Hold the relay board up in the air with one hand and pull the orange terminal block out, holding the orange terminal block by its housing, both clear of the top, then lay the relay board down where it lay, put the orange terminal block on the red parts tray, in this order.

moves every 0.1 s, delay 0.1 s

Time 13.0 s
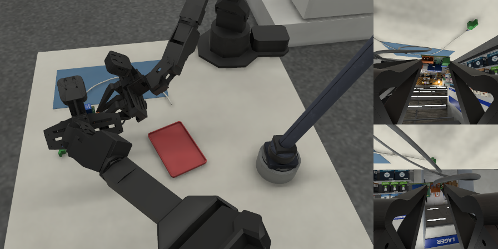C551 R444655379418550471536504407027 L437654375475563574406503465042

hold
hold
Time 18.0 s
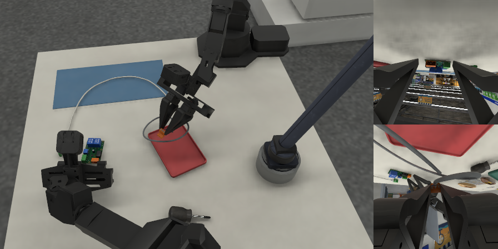C551 R482662371448560440577502436014 L436680363500562578400506496056

R500536502502499500500 L497414457
R501533503 L498417456
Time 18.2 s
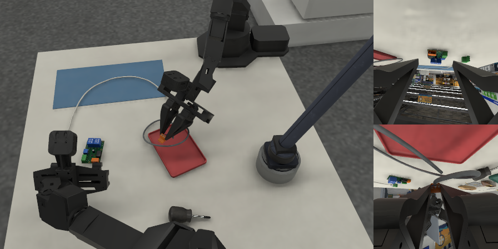C551 R483669371449561440577501436014 L435669356500562579400506496056

R504526505 L499423459
R507519508 L499432465
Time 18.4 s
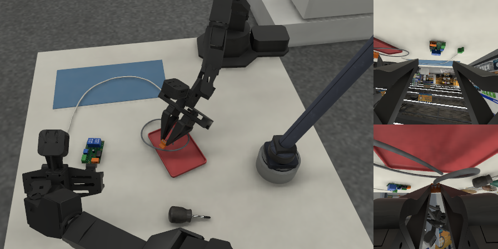C551 R483673372449562440577502436014 L435662351500562579400506495056

R509514508 L500444474
R509509508 L500455482
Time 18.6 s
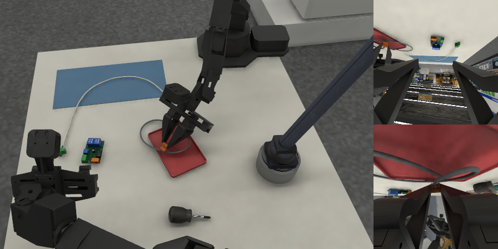C551 R484677373449562441577502436014 L435654345500561579400505495056

R507506506 L501464489
R504504504
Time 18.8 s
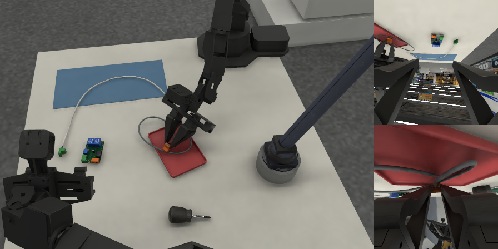C551 R485679374449562441577502437014 L435650342500561579400505495056

hold
hold
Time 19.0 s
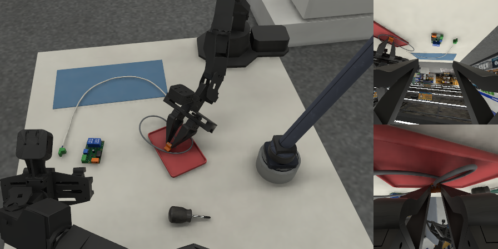C551 R486679375449562440577503437014 L435649341500561579400505495056

hold
R501499500
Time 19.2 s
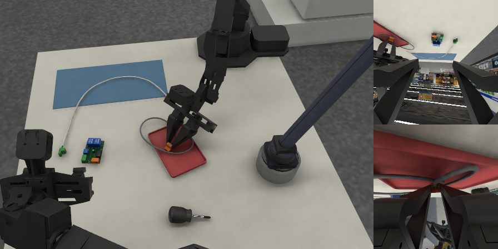C551 R486680375449562441577503437014 L435649341500561579400505496056

hold
R501499500
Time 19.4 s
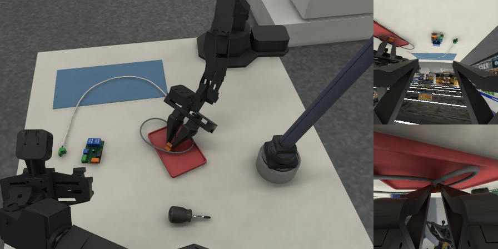C551 R486680375449562441577503437014 L435649341500561579400505496056

R501500500
R501501499
hold
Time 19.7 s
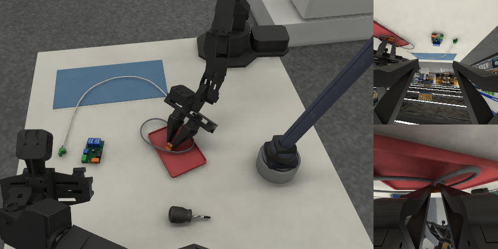C551 R486680376449562441577503437014 L435649341500561579400505496056

hold
R500501500500500500513
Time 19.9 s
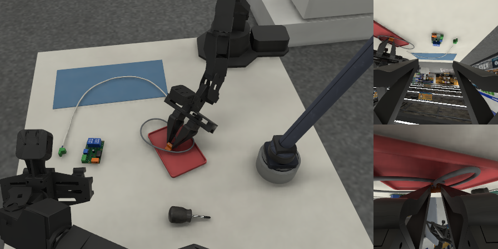C551 R486680375449562440577503437014 L435649341500561579400505496056

hold
hold
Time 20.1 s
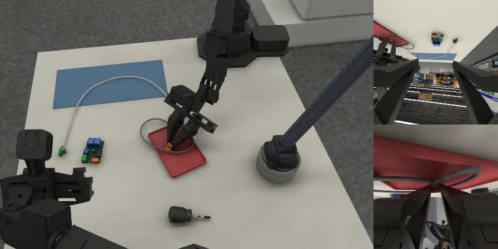C551 R486680375449562440577503437015 L435649341500561579400505496056

hold
R500498500
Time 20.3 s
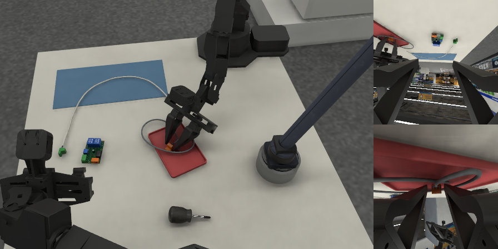C551 R486681376449562441577503437027 L435649341500561579400505496056

R501493502
R501486505
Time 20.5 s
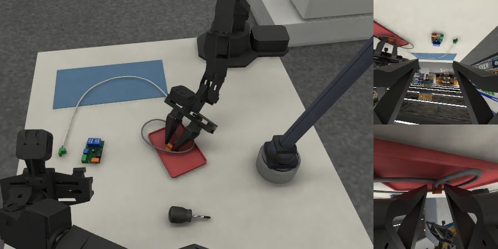C551 R486681376449562441577503437027 L435649341500561579400505496056

R503472510
R504457513
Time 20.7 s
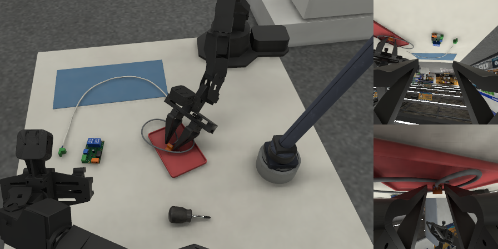C551 R486681376449563441577504437027 L435649341500561579400505496056

R504444514
R504439515
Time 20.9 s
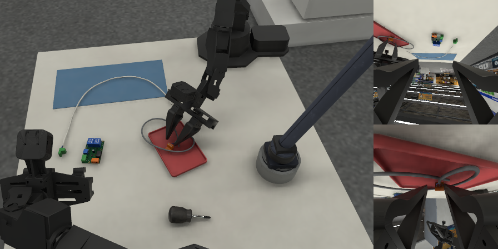C551 R487678379449564442578505437027 L435649341500561579400505496056

R504442516
R504448515
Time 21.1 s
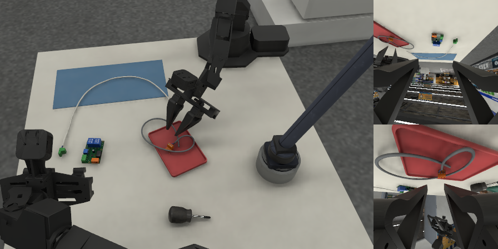C551 R487670381449564442578506438027 L435649341500561579400505496056

R504458512
R503468508 L500476499
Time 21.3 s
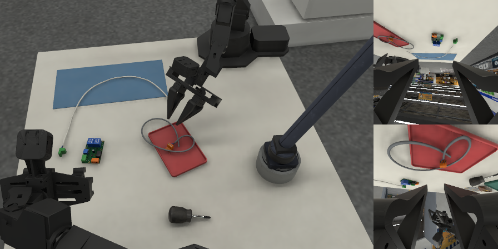C551 R488663384449564442578506438027 L435649341500561579400505496056

hold
R501484502496500500500
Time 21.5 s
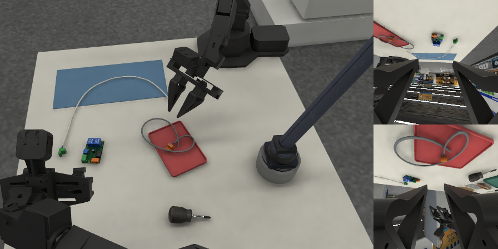C551 R488658385449564442578505437027 L435649341500561579400505496056

hold
hold
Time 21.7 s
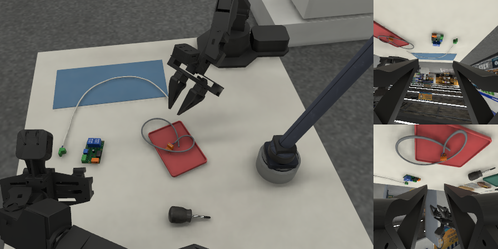C551 R488658386449564442578504437027 L435649341500561579400505496056

hold
hold
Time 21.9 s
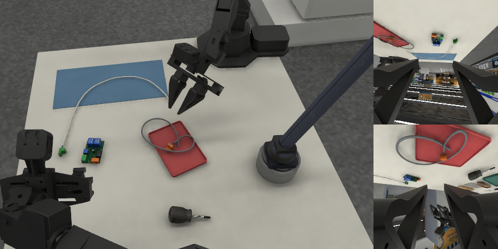C551 R489657386449563442578504437027 L435649341500561579400505496056

hold
hold
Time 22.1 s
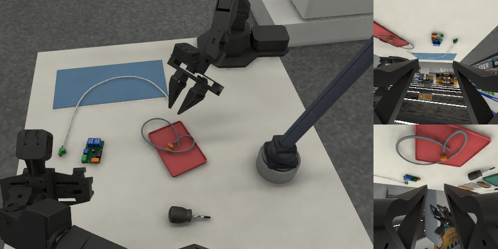C551 R489657386449563442578504437027 L435649341500561579400505496056

hold
hold
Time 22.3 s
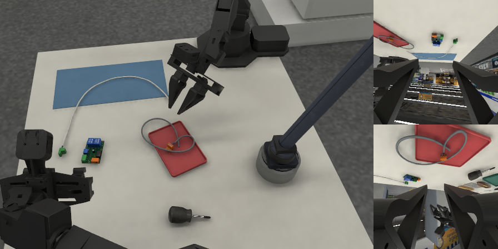C551 R489657386449563442578504437027 L435649341500561579400505496056

hold
hold
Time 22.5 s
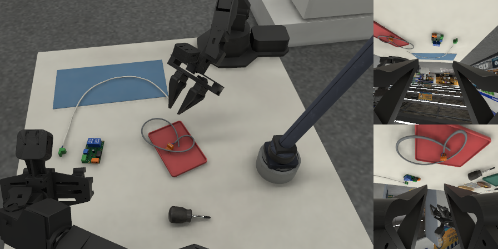C551 R489657386449563442578504437027 L435649340500561579400505496056

done
